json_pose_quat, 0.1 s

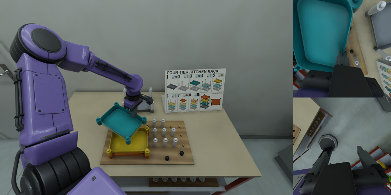R 372 -454 475, 0 0 -100, 0 -100 0, 94. L 431 382 172, -8 -1 -100, 99 8 -8, 2. Base. Head 38 44. Camera 115 50 734, 57 44 -69, 61 -79 0
{"right": {"position": [0.372, -0.454, 0.475], "rotation": [0.000, -1.000, 0.000, 0.000], "gripper": 0.094}, "left": {"position": [0.431, 0.382, 0.172], "rotation": [0.029, -0.679, -0.733, 0.030], "gripper": 0.002}, "base": [0.000, 0.000, 0.000], "head": [0.656, 0.761]}

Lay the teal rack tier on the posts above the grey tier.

{"right": {"position": [0.373, -0.454, 0.475]}, "left": {"position": [0.442, 0.393, 0.176], "rotation": [0.032, -0.751, -0.659, 0.027], "gripper": 0.000}, "head": [0.654, 0.761]}
